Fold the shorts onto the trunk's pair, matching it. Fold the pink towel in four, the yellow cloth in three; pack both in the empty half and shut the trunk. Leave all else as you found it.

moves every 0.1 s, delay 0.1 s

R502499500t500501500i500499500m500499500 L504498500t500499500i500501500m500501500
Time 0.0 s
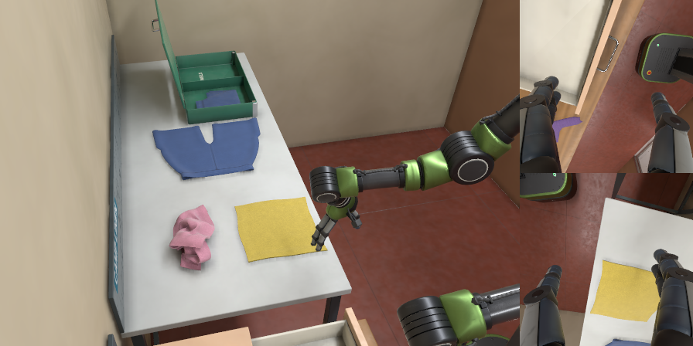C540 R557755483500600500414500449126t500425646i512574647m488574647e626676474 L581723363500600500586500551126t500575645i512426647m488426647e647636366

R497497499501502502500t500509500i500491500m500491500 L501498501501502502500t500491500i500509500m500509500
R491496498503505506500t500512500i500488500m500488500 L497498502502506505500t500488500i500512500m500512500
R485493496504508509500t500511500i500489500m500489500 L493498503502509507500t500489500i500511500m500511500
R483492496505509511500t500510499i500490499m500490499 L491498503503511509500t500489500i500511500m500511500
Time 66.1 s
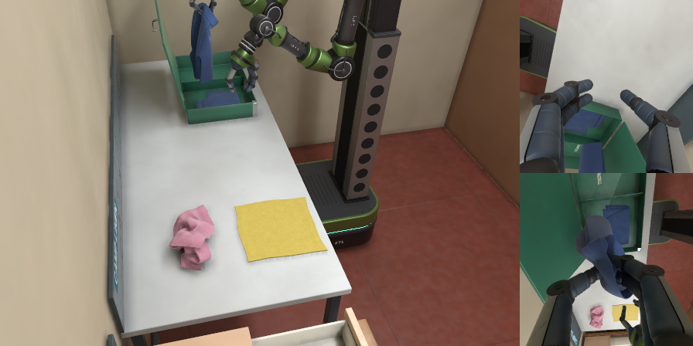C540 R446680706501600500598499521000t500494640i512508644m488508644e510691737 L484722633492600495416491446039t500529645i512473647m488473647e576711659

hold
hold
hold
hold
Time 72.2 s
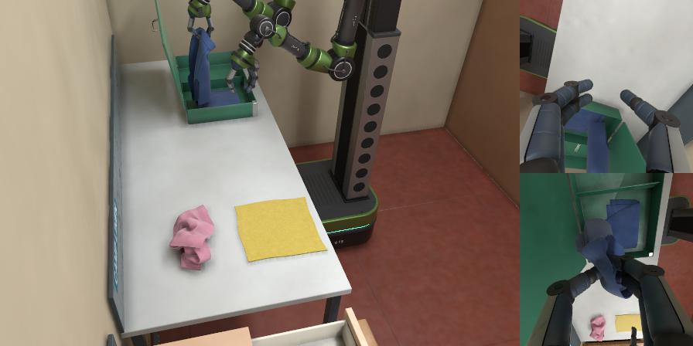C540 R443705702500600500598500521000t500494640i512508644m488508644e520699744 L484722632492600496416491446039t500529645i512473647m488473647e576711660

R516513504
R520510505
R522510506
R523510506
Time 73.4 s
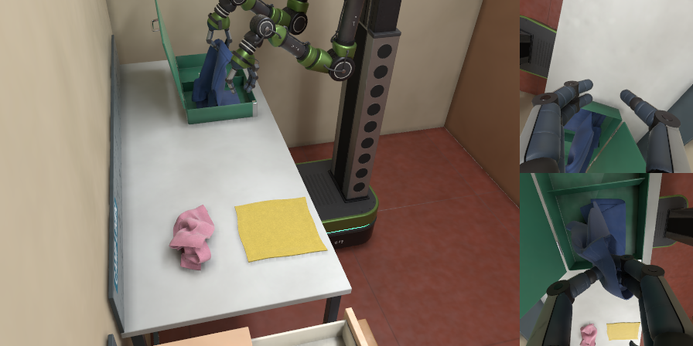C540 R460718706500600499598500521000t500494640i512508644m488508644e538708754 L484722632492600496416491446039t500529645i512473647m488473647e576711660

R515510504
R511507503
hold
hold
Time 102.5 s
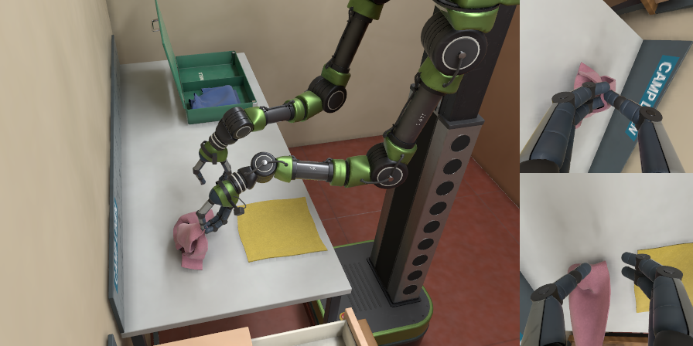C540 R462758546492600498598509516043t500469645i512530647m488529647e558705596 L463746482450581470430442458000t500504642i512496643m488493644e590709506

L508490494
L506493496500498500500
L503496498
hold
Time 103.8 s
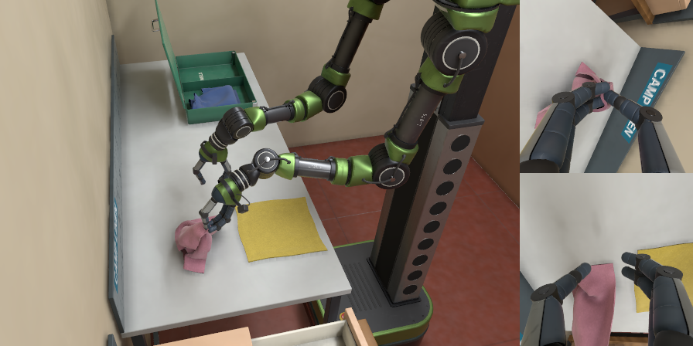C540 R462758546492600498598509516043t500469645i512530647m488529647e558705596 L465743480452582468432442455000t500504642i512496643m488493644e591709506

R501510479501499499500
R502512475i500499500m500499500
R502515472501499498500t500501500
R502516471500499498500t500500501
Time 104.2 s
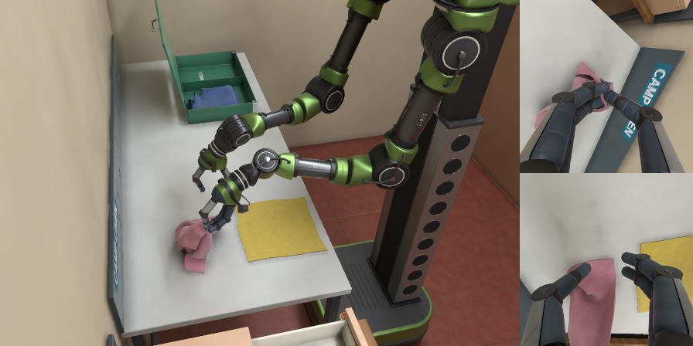C540 R462762539493600499598507517043t500469645i512529647m488529647e555704593 L465743480452582468432442455000t500504642i512496643m488493644e591709506

R502517472500499498500t500504499i500497499m500496499
R502518476500498498500t500502500i500498500m500498500
R501519481t500504499i500497499m500496499
R501519487500499499500t500500501i500500501m500501500
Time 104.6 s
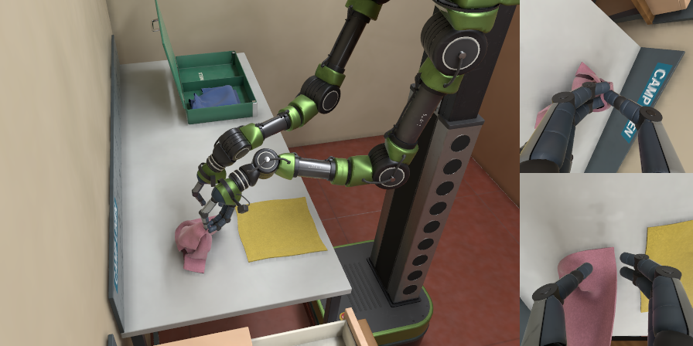C540 R462768530495600499598505519038t500472645i512527646m488527647e551700587 L465743480452582468432442455000t500504642i512496643m488493644e591709506

R502518493500499499500m500501500
R501517497t500499500
R502516500
R501515500
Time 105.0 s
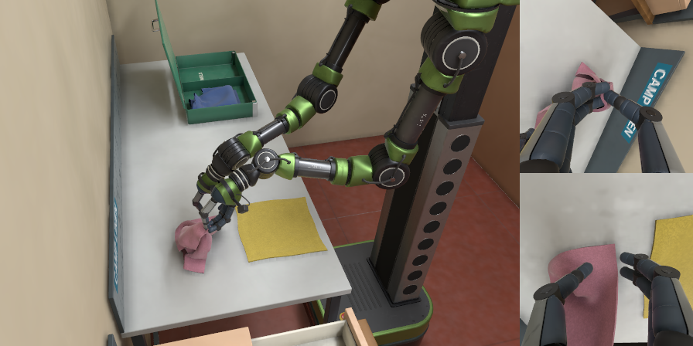C540 R462775527497600499598503520038t500472646i512527647m488527646e548698583 L465743480452582469432442455000t500504642i512496643m488493644e591709506

R501514500
R501512500
R501510501
R501508501
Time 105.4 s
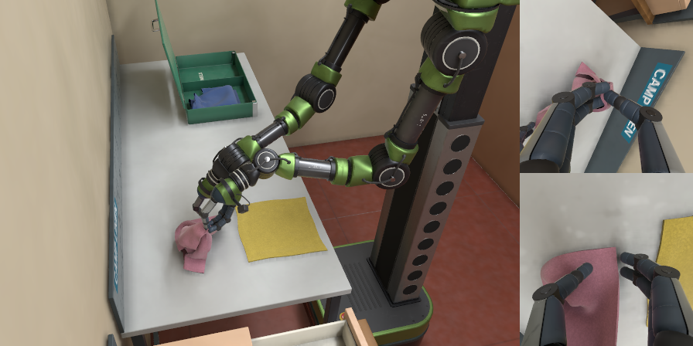C540 R463780527497600499598503520038t500472645i512527647m488527646e546696582 L465743480452582469432442455000t500504642i512496643m488493644e591709506

hold
hold
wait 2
R501501501
R501504501
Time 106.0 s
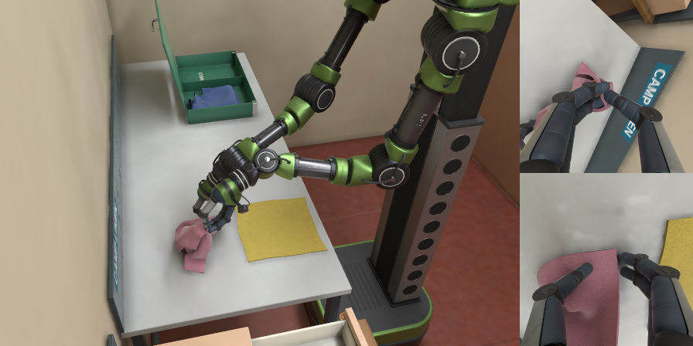C540 R462781527497600499598504520038t500472645i512527647m488527646e545696581 L465743480452582469432442455000t500504642i512496643m488493644e591709506

R500506500
R500506500
R501505500
R502504501i500499499
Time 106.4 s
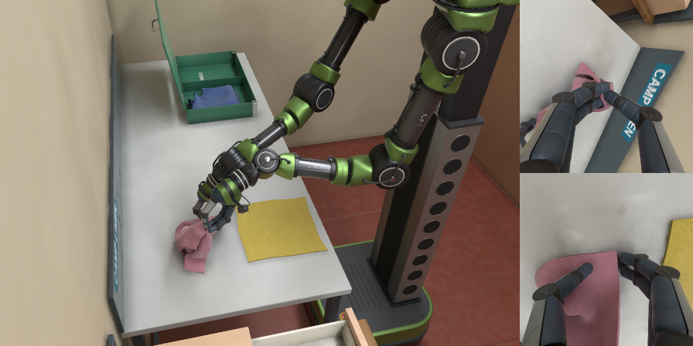C540 R462783527496600499598504520038t500472645i512528647m488527646e544695581 L465743480452582468432442455000t500504642i512496643m488493644e591709506

hold
R502502501t500500501
hold
R502502501t500499501
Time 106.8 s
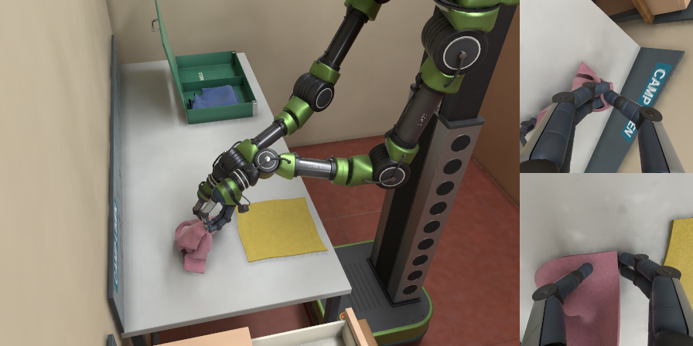C540 R462783527496600499598504520038t500472645i512527646m488527646e544694580 L465743480452582468432442455000t500504642i512496643m488493644e591709506

hold
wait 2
R502503501500500500500
R502502501500500501500t500498501
hold
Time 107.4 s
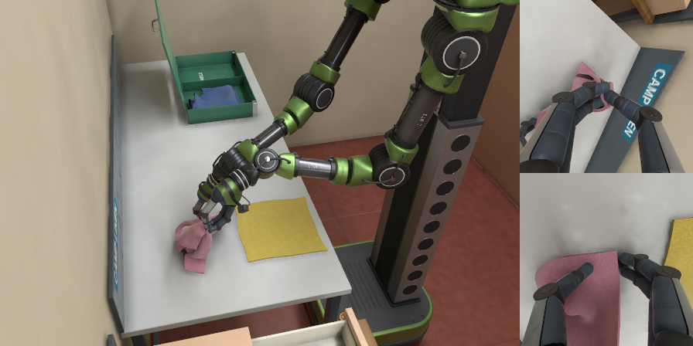C540 R462783527496600499598504520037t500473645i512527646m488527646e544695580 L465743480452582468432442455000t500504642i512496643m488493644e591709506

R502503501501500501500t500502500i500499500m500498500
R501503501t500509498i500495499m500494499
Rt500515495i500489497m500489497
R500502501t500523491i500483495m500482495
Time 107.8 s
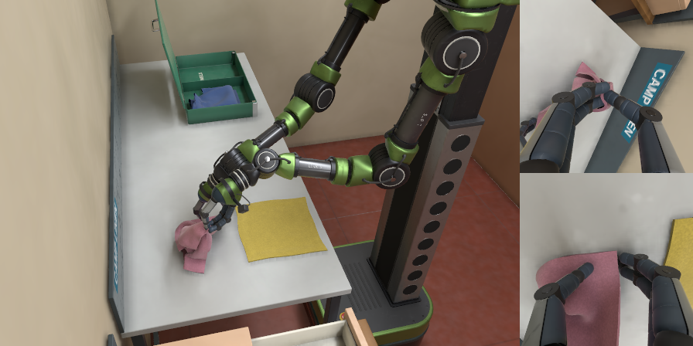C540 R462783526494600499598506520035t500474645i512526646m488526646e545695580 L465743480452582468432442455000t500504642i512496643m488493644e591709506

Rt500524489i500480494m500480494
R500500501t500515494i500487496m500487496
R500500501t500506499i500493499m500493499
R499501501t500501502i500497501m500497501
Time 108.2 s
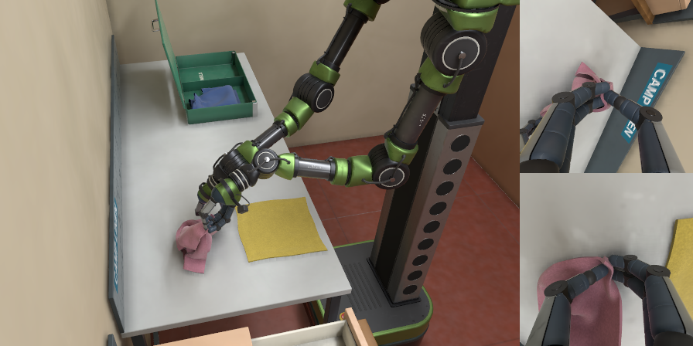C540 R462784526495600500598505520000t500494638i512511642m488511642e544695580 L465743480452582469432442455000t500504642i512496643m488493644e591709506

Rt500500502i500498501m500498501
R499501501t500499502
R499502501
Ri500498500m500498500
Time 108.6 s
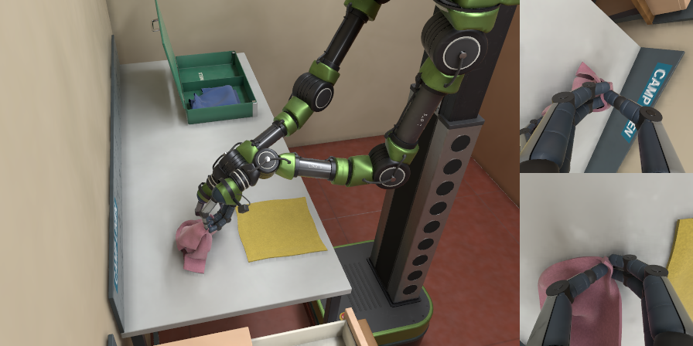C540 R461784526494600500598506520001t500493641i512511644m488511644e543694580 L465743480452582468432442455000t500504642i512496643m488493644e591709506

R499503501t500504499i500495499m500495499
R500502501t500506498i500493498m500493498
R500502501t500512494i500487495m500487495
R500502501t500514493i500486494m500486494
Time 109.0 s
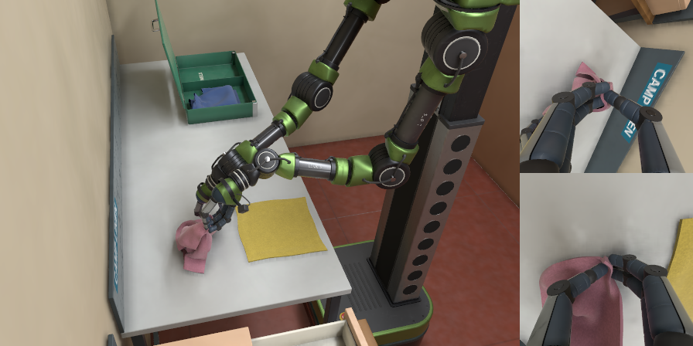C540 R461784526494600500598506520000t500494641i512511644m488511644e542693579 L465743480452582468432442455000t500504642i512496643m488493644e591709506

R499502501t500519489i500482492m500482492
Rt500520488i500481491m500481491
Rt500520488
R500501501i500481491m500481491
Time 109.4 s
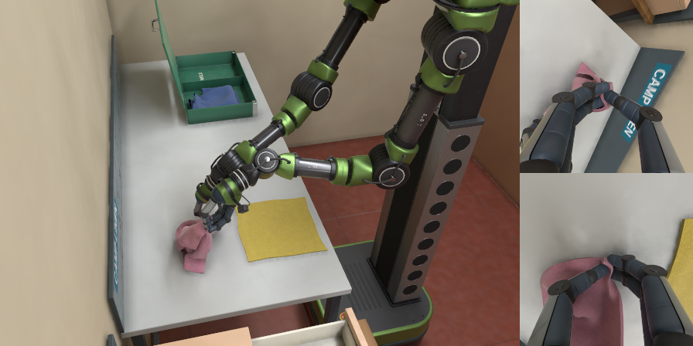C540 R460784526494600500598505520000t500495641i512509644m488509644e542692579 L465743480452582469432442455000t500504642i512496643m488493644e591709506

hold
hold
Rt500520488
R501502501
hold
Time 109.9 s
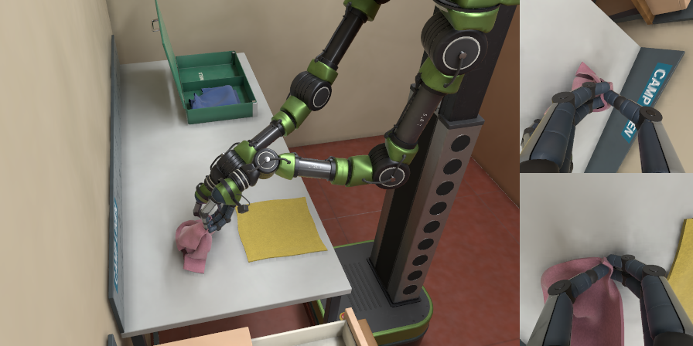C540 R460784526494600500598506520000t500495641i512509644m488509644e542692578 L465743480452582469432442455000t500504642i512496643m488493644e591709506

R501501501
hold
hold
R500495505499501501500 L500498501
R499488509 L500496502500499499500
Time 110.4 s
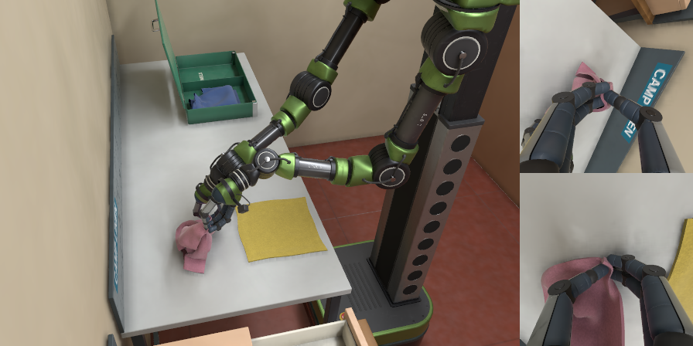C540 R459784526494600500598506520000t500495641i512509644m488509644e541692578 L465743480452582469432442455000t500504642i512496643m488493644e591709506

R498481513499502502500m500481491 L500493503
R497476514 L500491504501499499500
R497473514500502502500 L500490503
R496472514500502503500i500481491 L499489503501500499500t500478485
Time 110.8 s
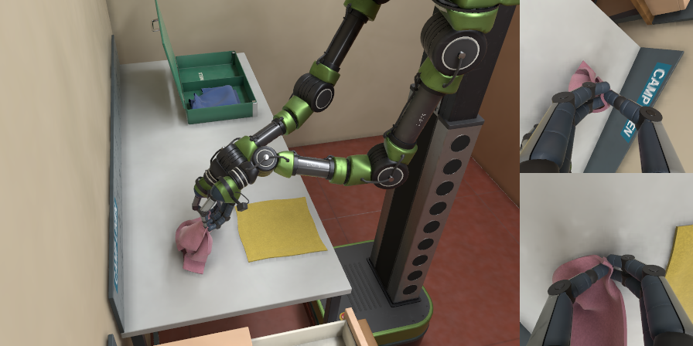C540 R459779529493600499598507518000t500495641i512509644m488509644e545696583 L465741480453582468431443455000t500504642i512496643m488493644e590709506

R496471515500503503500 L499488503
R495469515499503503500 L499487504501500499500
R494467516499503503500t500521487 L499486505
R495466516499502503500 L498484505501499499500
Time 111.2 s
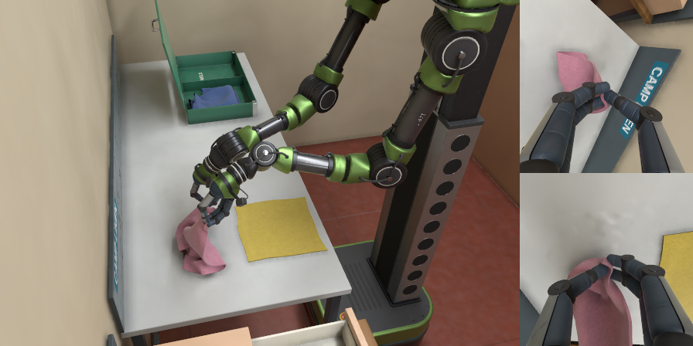C540 R457769534489599499598511515000t500495641i512509644m488509644e549700587 L464738481454583469431444454000t500504641i512496643m488493644e589709507

R494464516500502503500 L498482505
R495463516500503503500 L498481505
R494461515500503503500 L499481505501500498500
R494459516499503503500 L499479506
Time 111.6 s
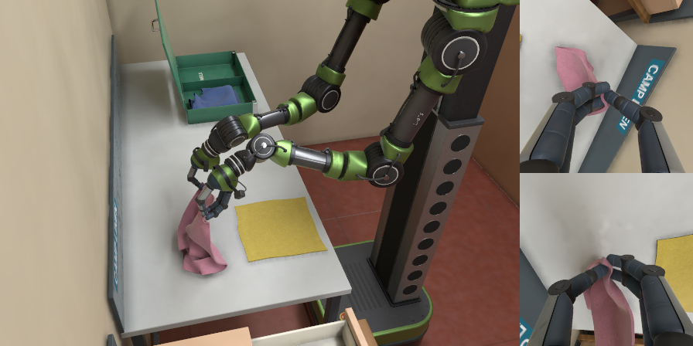C540 R455758539486599498598514512000t500495641i512508644m488509644e552702591 L464732483455584470431445453000t500504641i512496643m488493644e587708507

R494457516499503503500 L498477506501499498500
R494456516500503503500 L498475507
R494454515500503503500 L497472507501499498500
R493452515500502503500 L498470507
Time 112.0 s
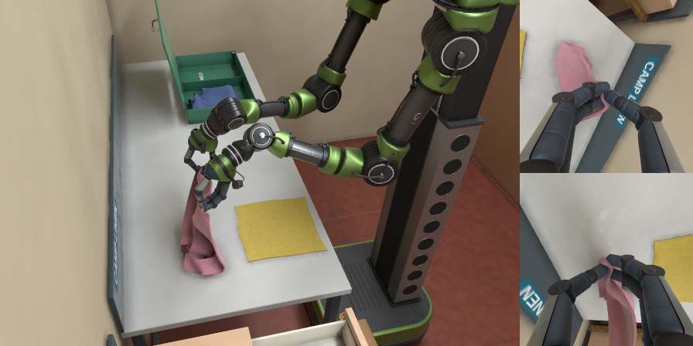C540 R452744545482598498598518509000t500495641i512508644m488509644e553703593 L463725485457585470430447452000t500504641i512496643m488493644e583707507

R493450515500502503500 L497466508501500498500
R493449515500502503500 L497465508501500498500
R493448515500502503500 L497462509502499498500
R493448514500502503500 L498462509
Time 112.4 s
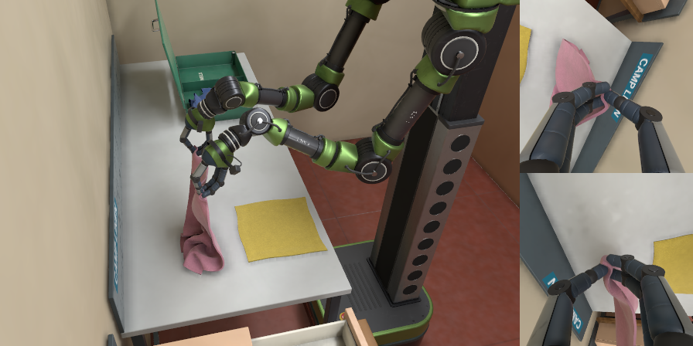C540 R450729549479598498598521507000t500495641i512508644m488509644e550702593 L462716487458586471429449451000t500504641i512496643m488493644e578706508

R494449513500502503500 L498461508501499498500
R495451511500502503500 L498462508501500498500
R496453509500502503500 L498463506
R497455508500502503500 L499464506501500499500
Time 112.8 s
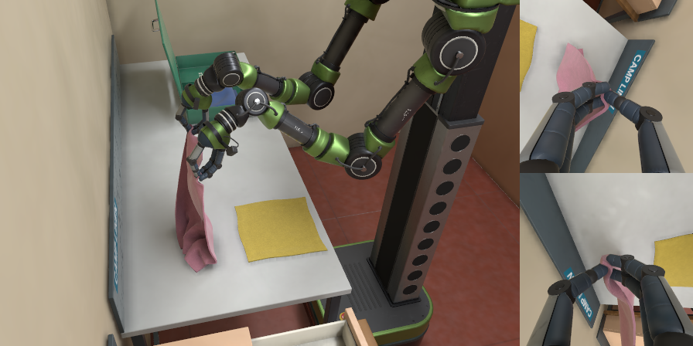C540 R447712554476597498597525504000t500495641i512508644m488509644e546700592 L461704490460587472429451450000t500504641i512496643m488493644e571703509

R497457507500502503500 L500466505501499499500
R498459506 L500467505501499499500
R498461505500502502500 L500468505501499499500
R499463505500501502500 L500470504501499498500
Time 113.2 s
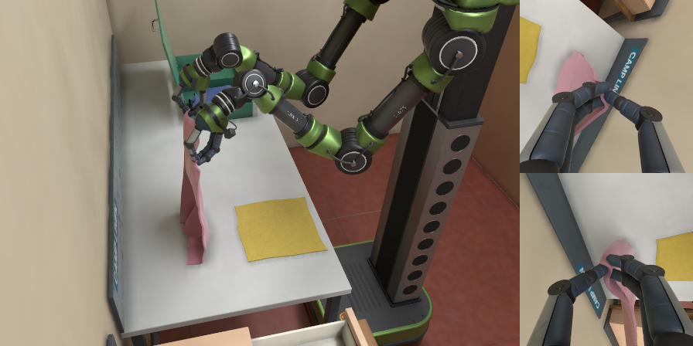C540 R445695557472596499596528502000t500495641i512508644m488509644e541697590 L460691492462588473428453449000t500503641i512496643m488493644e565699510

R499465505500501502500 L500470504
R499466504500501502500 L500471503501500499500
R499467504 L501472503501500499500
R500469503500501502500 L501474503
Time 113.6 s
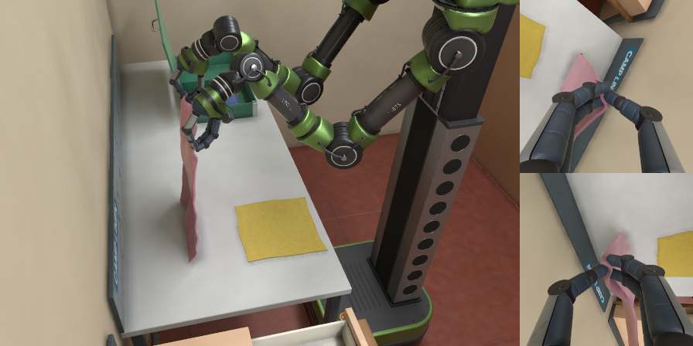C540 R445685558470595499595530501000t500495641i512508644m488509644e536693588 L459682493464589473428455448000t500503641i512496643m488493644e558695511

R500471503500501502500 L501475502501499499500
R500473502 L501476502
R500475502500501502500 L501477502501499499500
R501477501m500481491 L501479502
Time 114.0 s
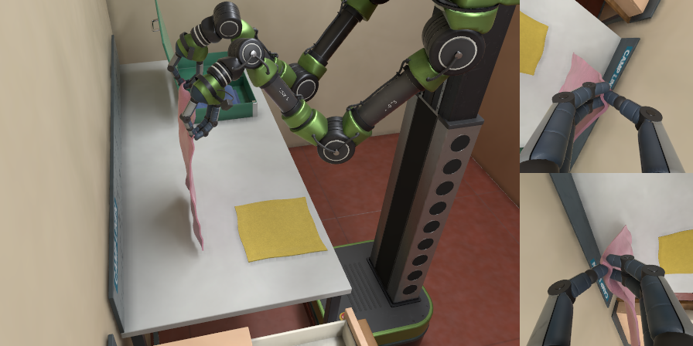C540 R444674559468595499595532500000t500495641i512508644m488509644e532689586 L459672494465590474427456447000t500503641i512496643m488493644e553691512

R501479501500501502500 L501480502
R502482500 L501482501501500499500
R502487500 L501487501
hold
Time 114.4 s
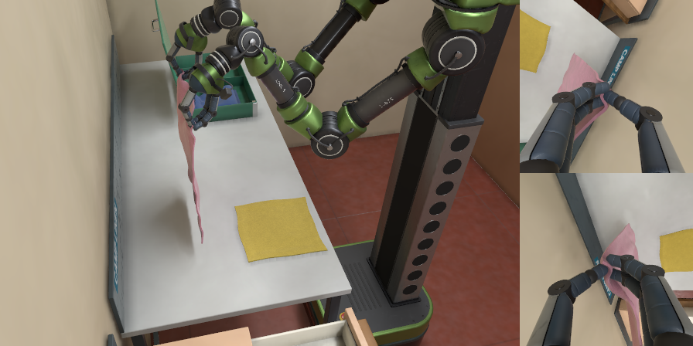C540 R444667559466594500594534499000t500495641i512508644m488509644e529686585 L459666494466590475427457446000t500503641i512496643m488493644e548687513

hold
hold
hold
hold
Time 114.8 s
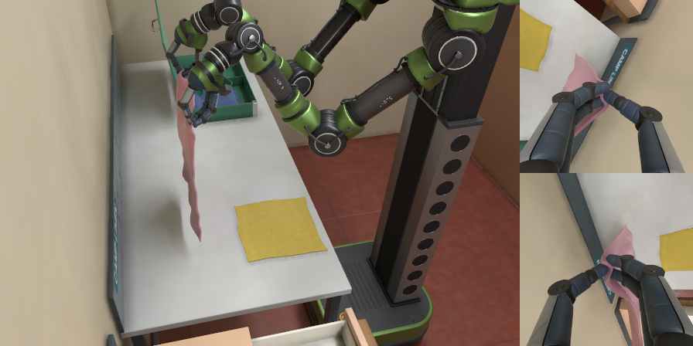C540 R444665559466594500594534499000t500495641i512508644m488509644e528685584 L459664495466591475427458446000t500503641i512496643m488493644e547686513

hold
hold
hold
hold
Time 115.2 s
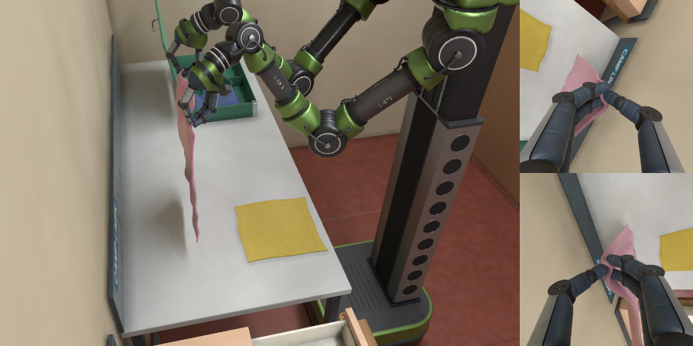C540 R444665559466594500594534499000t500495641i512508644m488509644e528685584 L459664495466591475427458446000t500503641i512496643m488493644e547686513

hold
hold
hold
hold
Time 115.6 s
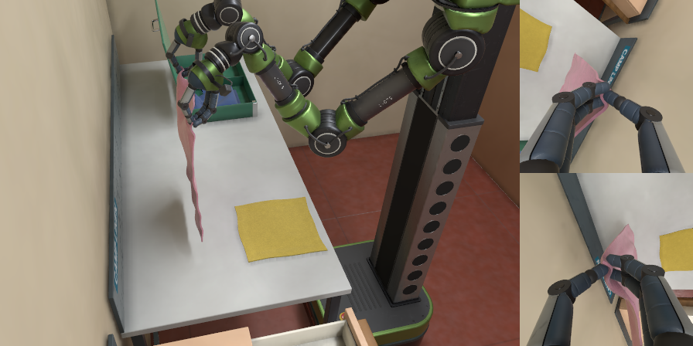C540 R444665559466594500594534499000t500495641i512508644m488509644e528685584 L459664495466591475427458446000t500503641i512496643m488493644e547686513

hold
hold
hold
hold
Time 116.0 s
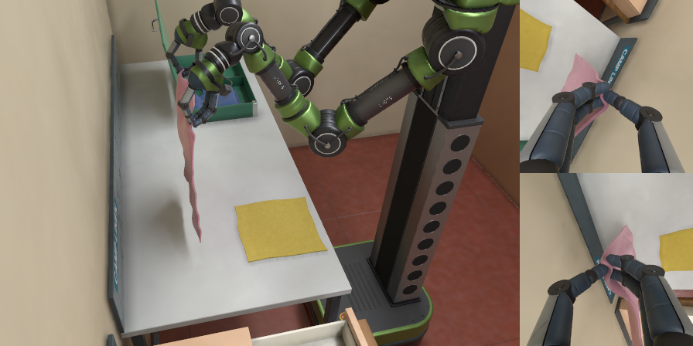C540 R444665559466594500594534499000t500495641i512508644m488509644e528685584 L459664495466591475427458446000t500503641i512496643m488493644e547686513

hold
hold
hold
hold
